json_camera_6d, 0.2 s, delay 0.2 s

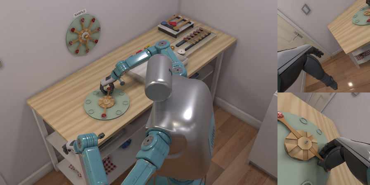R -197 -2 1899, 2 69 72, -100 1 2, 16, tips 15 31 124, 24 62 125, 7 62 125. L -282 294 1372, 2 73 69, 85 35 -40, 96, tips 15 12 123, 21 -106 124, 4 -106 125. Base. Camera 2120, -2 -73 -68
{"right": {"position": [-0.197, -0.002, 1.899], "rotation": [-0.010, 0.722, -0.691, -1.000, 0.008, 0.023], "gripper": 0.016, "thumb": [0.015, 0.031, 0.124], "index": [0.024, 0.062, 0.125], "middle": [0.007, 0.062, 0.125]}, "left": {"position": [-0.282, 0.294, 1.372], "rotation": [0.532, -0.589, 0.608, 0.846, 0.351, -0.401], "gripper": 0.096, "thumb": [0.015, 0.012, 0.123], "index": [0.021, -0.106, 0.124], "middle": [0.004, -0.106, 0.125]}, "base": [0.000, 0.000, 0.000]}

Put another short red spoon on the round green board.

{"right": {"position": [-0.203, -0.037, 1.867], "rotation": [-0.179, 0.701, -0.690, -0.984, -0.109, 0.144], "gripper": 0.030, "thumb": [0.015, 0.024, 0.124], "index": [0.024, 0.070, 0.125], "middle": [0.007, 0.069, 0.125]}, "left": {"position": [-0.282, 0.294, 1.372], "rotation": [0.532, -0.589, 0.608, 0.846, 0.351, -0.401], "gripper": 0.096, "thumb": [0.015, 0.012, 0.123], "index": [0.021, -0.106, 0.124], "middle": [0.004, -0.106, 0.125]}, "base": [0.000, 0.000, 0.000]}
